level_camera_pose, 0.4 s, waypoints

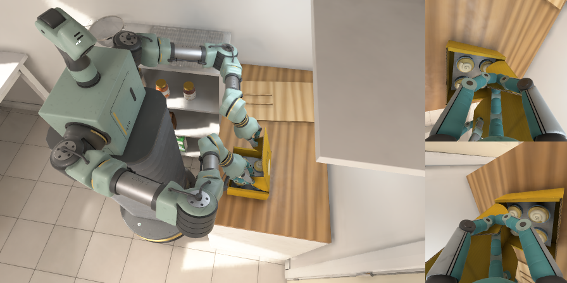R 124 925 347, 61 76 -20, -39 51 76, 0, tips 0 -7 146, 7 1 145, -8 5 147. L 152 914 511, 43 90 -4, 71 -31 63, 0, tips 0 7 146, 6 -1 145, -8 -5 147. Base. Camera 1099, -2 87 49, 100 2 0
R531731337561576480461551576000t500500500i500500500m500500500 L538728378543590496571469563000t500500500i500500500m500500500 B500500500

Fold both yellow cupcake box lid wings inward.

R528735337578558475476564573003t500513493i485494490m516486488 L534732379554584494569460560014t500484490i478511483m520516485
